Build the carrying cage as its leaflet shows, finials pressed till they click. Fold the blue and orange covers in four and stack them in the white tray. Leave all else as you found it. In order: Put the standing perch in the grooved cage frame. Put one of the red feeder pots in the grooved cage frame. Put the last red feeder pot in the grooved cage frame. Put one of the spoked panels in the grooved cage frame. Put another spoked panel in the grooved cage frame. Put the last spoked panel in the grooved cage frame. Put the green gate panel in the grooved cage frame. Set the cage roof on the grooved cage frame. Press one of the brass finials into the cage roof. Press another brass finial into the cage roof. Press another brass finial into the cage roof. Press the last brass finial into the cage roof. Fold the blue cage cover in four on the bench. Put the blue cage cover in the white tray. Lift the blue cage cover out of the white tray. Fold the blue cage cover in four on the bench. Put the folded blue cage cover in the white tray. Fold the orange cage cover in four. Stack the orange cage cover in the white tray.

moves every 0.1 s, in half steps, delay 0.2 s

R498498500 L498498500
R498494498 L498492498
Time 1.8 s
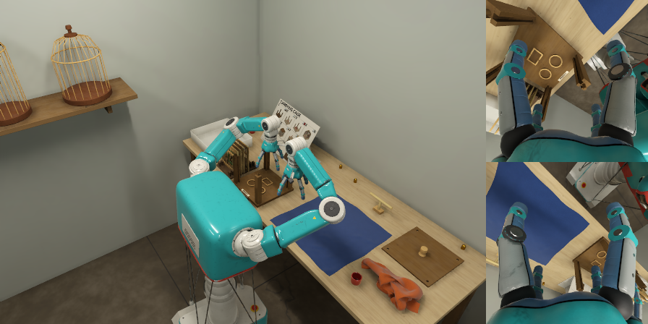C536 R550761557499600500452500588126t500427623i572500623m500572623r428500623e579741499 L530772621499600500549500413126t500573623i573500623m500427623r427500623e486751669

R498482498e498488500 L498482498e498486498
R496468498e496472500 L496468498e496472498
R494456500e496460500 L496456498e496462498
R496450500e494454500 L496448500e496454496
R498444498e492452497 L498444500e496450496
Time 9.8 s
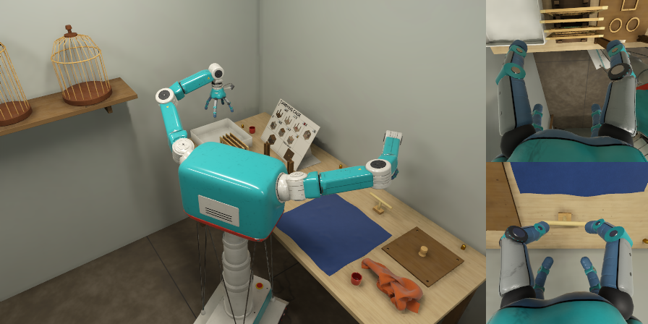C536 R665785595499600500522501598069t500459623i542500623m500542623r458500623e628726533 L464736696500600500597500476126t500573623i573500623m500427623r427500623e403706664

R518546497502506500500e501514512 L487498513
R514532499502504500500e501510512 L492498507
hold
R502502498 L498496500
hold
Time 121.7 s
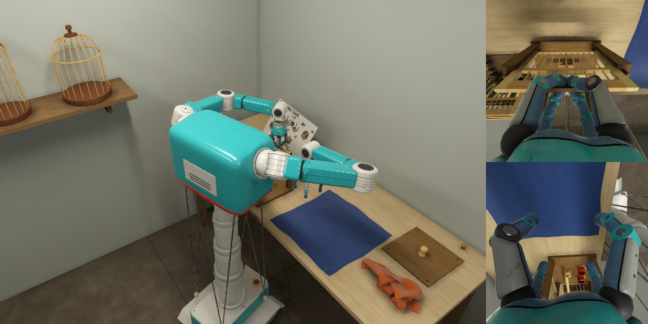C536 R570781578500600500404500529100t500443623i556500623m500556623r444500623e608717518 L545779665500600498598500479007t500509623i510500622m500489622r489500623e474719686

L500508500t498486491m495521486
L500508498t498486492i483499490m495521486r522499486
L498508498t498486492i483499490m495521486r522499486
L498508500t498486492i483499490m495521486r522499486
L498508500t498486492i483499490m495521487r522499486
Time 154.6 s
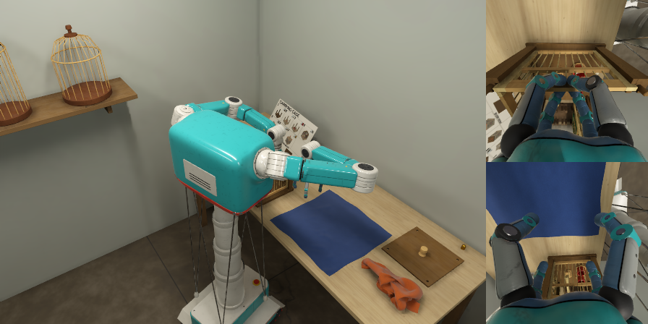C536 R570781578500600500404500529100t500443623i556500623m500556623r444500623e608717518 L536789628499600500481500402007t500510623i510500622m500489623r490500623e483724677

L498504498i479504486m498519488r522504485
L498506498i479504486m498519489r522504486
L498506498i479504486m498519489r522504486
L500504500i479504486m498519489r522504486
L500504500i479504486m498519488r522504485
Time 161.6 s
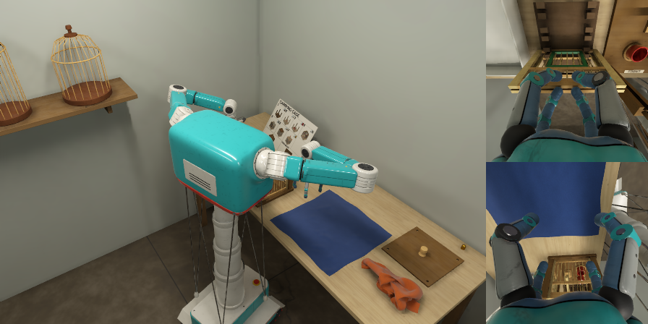C536 R570781578500600500404500529100t500443623i556500623m500556623r444500623e608717518 L481789697500600500598500479024t500519623i519500624m500482623r482500623e409716700

hold
L498502498
L498498500
hold
hold
hold
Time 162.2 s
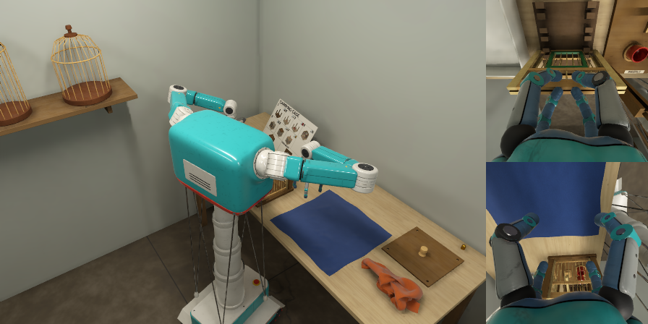C536 R570781578500600500404500529100t500443623i556500623m500556623r444500623e608717518 L481789697500600500598500479023t500519623i519500624m500482623r482500623e410716700

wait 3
L502498502
L506498504
L508500504
L508500504
L508498504r499500500
L508498504
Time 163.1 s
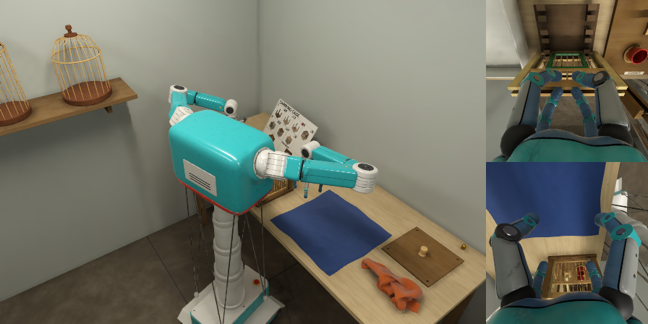C536 R570781578500600500404500529100t500443623i556500623m500556623r444500623e608717518 L482789698500600500598500479023t500519623i519500624m500482623r482500623e411717700

L508500504
L508500504
L508498503
L508500503
L508500504
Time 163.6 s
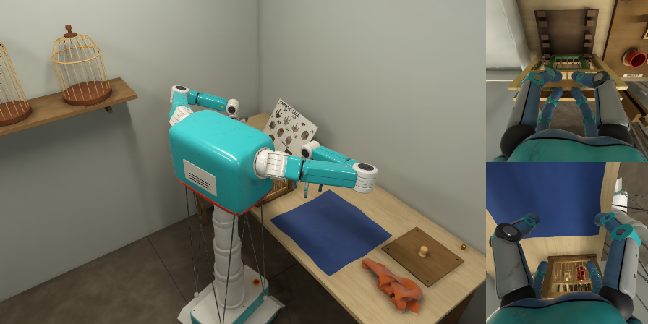C536 R570781578500600500404500529100t500443623i556500623m500556623r444500623e608717518 L484789699500600500598500479023t500519623i519500624m500482623r482500623e413717701

L508498504
L508498504
L506500504
hold
L500498500
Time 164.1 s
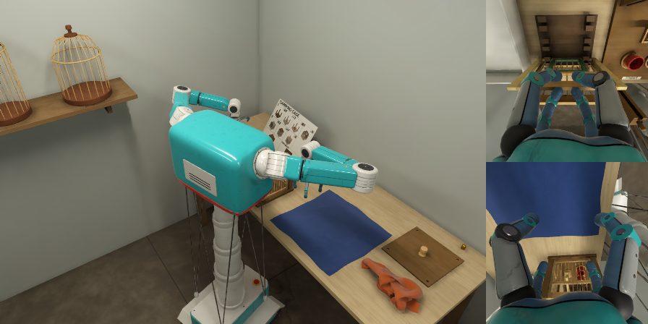C536 R570781578500600500404500529100t500443623i556500623m500556623r444500623e608717518 L487789701500600500598500479023t500519623i519500624m500482623r482500623e415718701

hold
Lr500500501
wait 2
L498490500t500502500i502500499m500497500r497500500
L496484498i502500500
L489482491500498500500i502500500m500498500
L479486485
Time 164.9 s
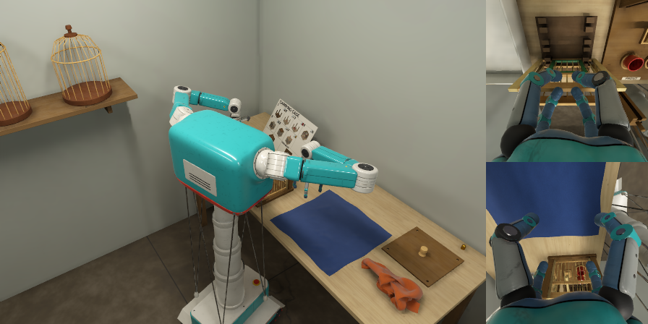C536 R570781578500600500404500529100t500443623i556500623m500556623r444500623e608717518 L487788701500600500598500479026t500520623i520500623m500480623r480500623e415717701

L473492480
L471496480
L471498480
L471500480
L473500480
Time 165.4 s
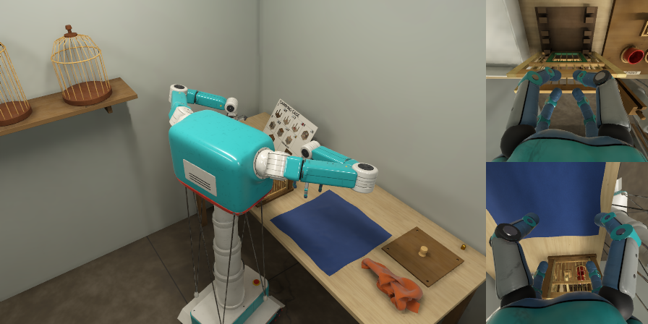C536 R570781578500600500404500529100t500443623i556500623m500556623r444500623e608717518 L481786697500600500598500480028t500521623i521500623m500480623r479500623e409715700

L479502485
L489506491
L494508496
hold
hold
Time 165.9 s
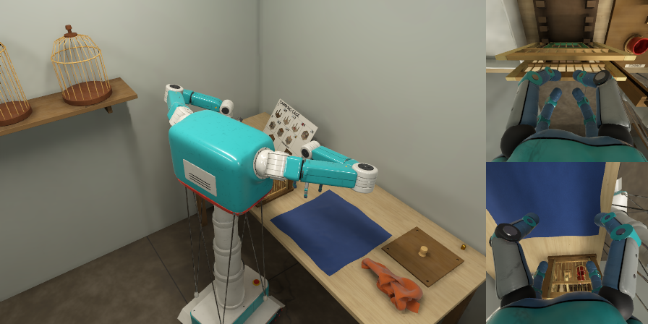C536 R570781578500600500404500529100t500443623i556500623m500556623r444500623e608717518 L476788693500600500598500480028t500521623i521500623m500480623r479500623e405715699

hold
L498500500
L498502500
L498506500
L500508500
L500510500500502500500
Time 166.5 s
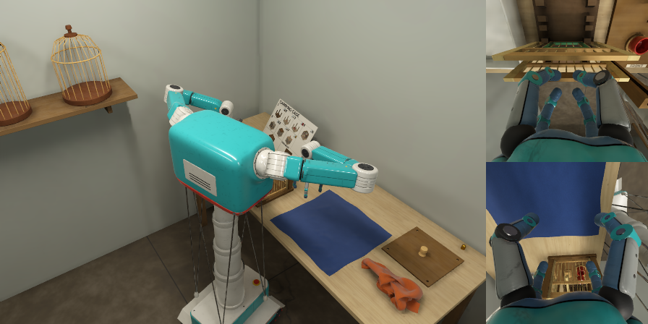C536 R570781578500600500404500529100t500443623i556500623m500556623r444500623e608717518 L476789693500600500598500480028t500521623i521500623m500480623r479500623e405715699

L500510500
L498508500
L498508500
L498506500
L500506498
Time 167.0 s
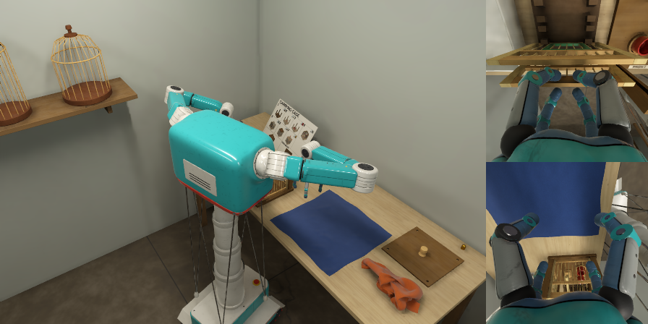C536 R570781578500600500404500529100t500443623i556500623m500556623r444500623e608717518 L476792694500600500598500479028t500521623i521500623m500480623r479500623e405717699

L500504500
L498502500502500502500
hold
L500498498500500500500
hold
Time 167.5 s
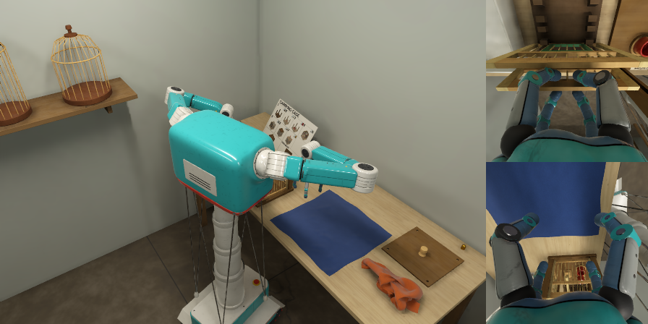C536 R570781578500600500404500529100t500443623i556500623m500556623r444500623e608717518 L475794694499600500598501479028t500521623i521500623m500480623r479500623e406718699

hold
Lt500496500i495500500m500504500r504500500
Lt500495500m500505500r505500500
Lt500495500i494500500m500505500r505500500
Lt500495500i494500500m500505500r506500500
Lt500495500i494500500m500505500r506500500
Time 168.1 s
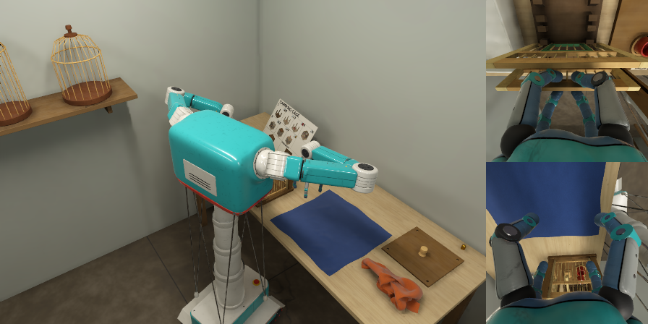C536 R570781578500600500404500529100t500443623i556500623m500556623r444500623e608717518 L476794693500600500598500479020t500516623i516500623m500483623r483500623e406718699

Lt500495500i494500500m500505500r506500500
Lt500495500i494500500m500506500r506500500
Lt500496498i494500497m500506497r506500497
L498498500t500491494i485500491m500514491r514500491
Lt500486490i478500484m500522485r522500485
Lt500485490i478500484m500522485r522500485
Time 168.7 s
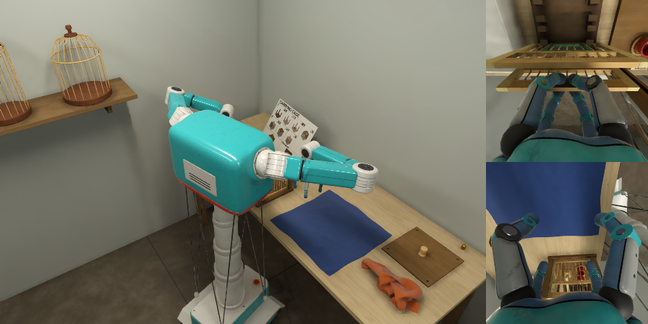C536 R570781578500600500404500529100t500443623i556500623m500556623r444500623e608717518 L476794693500600500598500479011t500512624i511500624m500488624r488500624e406718699

Li479500485m500521486r521500486
Lt500487492i479500486
Lm500520487
hold
L500494498
L500484498
L498472500
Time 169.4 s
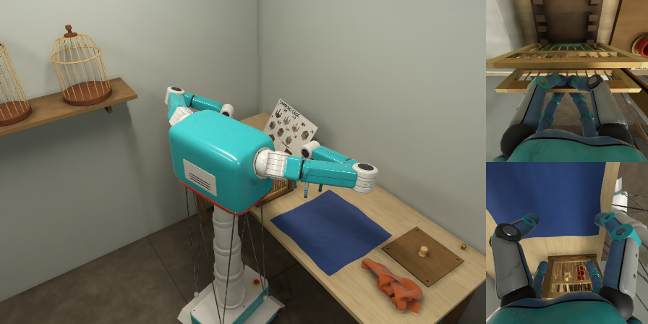C536 R570781578500600500404500529100t500443623i556500623m500556623r444500623e608717518 L476794694500600500598500479008t500510622i510500623m500489622r489500622e406718699

L498466500
L500466498
L500466498
L500468498
L498480498
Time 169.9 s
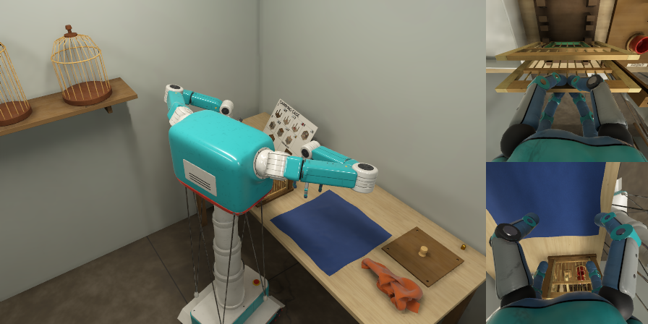C536 R570781578500600500404500529100t500443623i556500623m500556623r444500623e608717518 L476786694500600500598500479008t500510622i510500623m500489622r489500622e405714699

hold
hold
hold
L500476500
L500452500
L500430498
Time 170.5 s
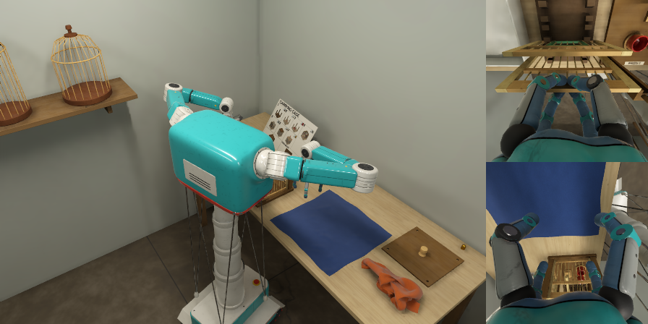C536 R570781578500600500404500529100t500443623i556500623m500556623r444500623e608717518 L475784693499600500598501479008t500510622i510500623m500489622r489500622e404712699

L498416498
L498408498
L498406498e492454496
L500406498e496456496
L500406500e500458494
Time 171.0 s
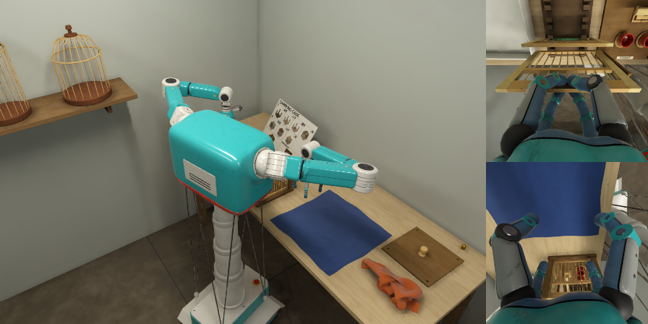C536 R570781578500600500404500529100t500443623i556500623m500556623r444500623e608717518 L475763693500600500598500479008t500510622i510500623m500489622r489500622e403702698

L500408498
L500410498498504500500
L506430494498514500500
L515454491500524500500
L521478489502528500500
